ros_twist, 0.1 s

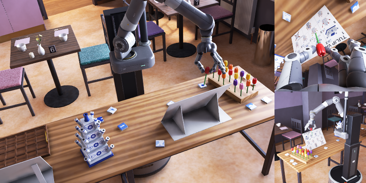R 398 444 347, 26 -4 -97, 49 87 10, 23, tips 0 -25 175, 30 95 176, 0 22 177, -30 100 175. Base. Camera 1730 -144 1296, -79 9 -60, 19 98 -10

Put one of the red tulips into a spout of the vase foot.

twist: {linear: {x: 0.100, y: -0.230, z: -0.017}, angular: {x: -0.12, y: 0.04, z: -0.09}}
gripper: {position: 0.008}
thumb: {thumb_x: 0.000, thumb_y: 0.000, thumb_z: 0.000}
index: {index_x: 0.000, index_y: 0.000, index_z: 0.000}
middle: {middle_x: 0.000, middle_y: 0.000, middle_z: 0.000}
ring: {ring_x: 0.000, ring_y: 0.000, ring_z: 0.000}
cmd_vel: {linear: {x: 0.000, y: 0.000}, angular: {z: 0.00}}
